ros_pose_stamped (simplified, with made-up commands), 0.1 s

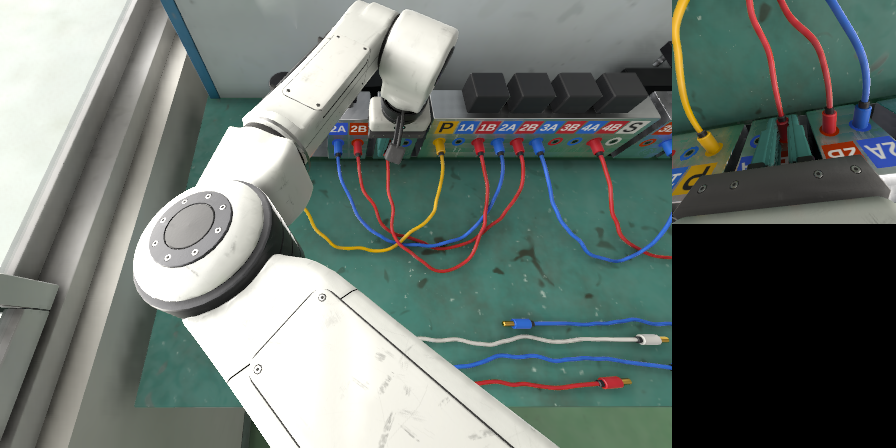R 862 91 82, 14 0 -99, 0 100 0, 15. Base. Head 0 67. Camera 499 195 543, 39 0 -92, 0 -100 0
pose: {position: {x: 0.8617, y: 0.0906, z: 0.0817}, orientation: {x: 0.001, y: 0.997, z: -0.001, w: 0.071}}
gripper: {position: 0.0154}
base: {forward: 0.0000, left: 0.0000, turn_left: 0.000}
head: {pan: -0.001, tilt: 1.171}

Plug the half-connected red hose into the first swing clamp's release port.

pose: {position: {x: 0.8609, y: 0.0907, z: 0.0823}, orientation: {x: 0.001, y: 0.997, z: -0.001, w: 0.072}}
gripper: {position: 0.0274}
base: {forward: 0.0008, left: 0.0000, turn_left: 0.000}
